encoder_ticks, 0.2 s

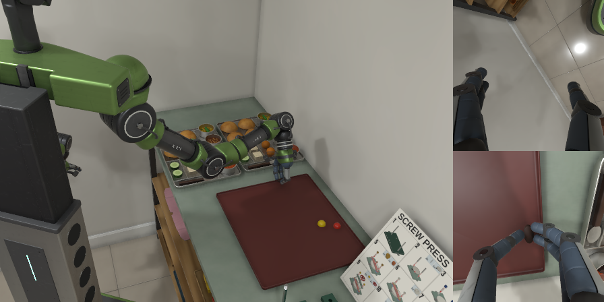R joints 37 38 62 -36 -110 -79, 522 -614 895, 5 4 -100, 83 55 6, 12, tips 0 -15 145, 12 13 146, -12 15 147. L joints 9 -9 101 -10 -108 -14, 414 293 734, 37 7 -93, -93 11 -36, 126, tips 0 75 145, 12 -74 147, -12 -74 147. Torso joints 631. Base. Camera -820 -727 2002, 78 20 -59, 26 -96 3
2464,2483,2750,1636,799,1144,12,0,-15,145,12,13,146,-12,15,147,2149,1941,3194,1931,818,1891,126,0,75,145,12,-74,147,-12,-74,147,631,0,0,2048

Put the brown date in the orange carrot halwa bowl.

2418,2424,2923,1601,797,948,0,0,-13,144,12,11,146,-12,13,146,2150,1941,3194,1931,818,1890,126,0,75,145,12,-74,147,-12,-74,147,631,0,0,2048
